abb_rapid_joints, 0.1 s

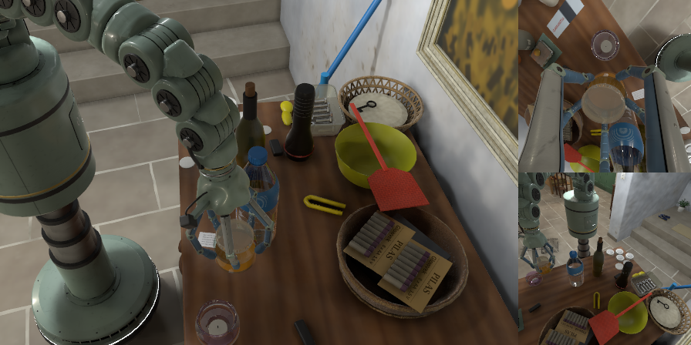R joints 77 22 -16 9 14 22 -126, 405 -503 183, 9 -10 -99, 25 96 -7, 76, tips 0 -42 191, 42 -14 191, 27 37 191, -26 36 191, -41 -13 191. Torso joints 290. Camera 284 -971 902, 23 64 -73, 95 -31 2
MoveAbsJ [76.6,21.8,-16.4,9.3,14.2,22.2,-125.7], vmax, fine, tool0;
g_MoveTo 75.9;
Set_thumb [0.0,-42.1,190.8];
Set_index [41.9,-13.6,190.9];
Set_middle [27.1,37.2,191.0];
Set_ring [-26.0,35.8,190.9];
Set_little [-40.5,-13.2,190.8];
Set_torso [289.6];

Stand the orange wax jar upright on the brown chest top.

MoveAbsJ [70.8,25.0,-13.7,7.1,7.0,21.9,-119.9], vmax, fine, tool0;
g_MoveTo 60.9;
Set_thumb [0.0,-8.0,179.8];
Set_index [-7.1,8.4,170.9];
Set_middle [-8.4,-6.8,170.0];
Set_ring [9.9,-7.1,169.9];
Set_little [6.5,7.8,171.8];
